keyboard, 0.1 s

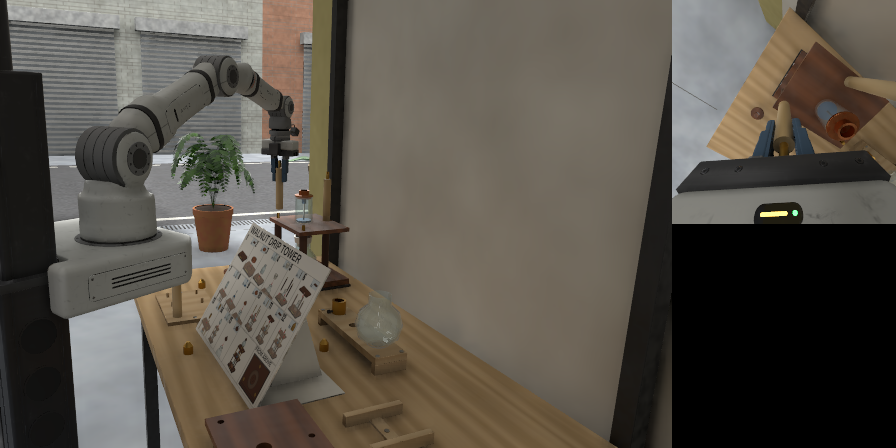R -173 253 1764, 0 100 0, 92 0 -39, 23. Base. Camera 1293, 1 22 98, 100 -3 0

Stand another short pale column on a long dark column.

> a1 f2 s1 x8
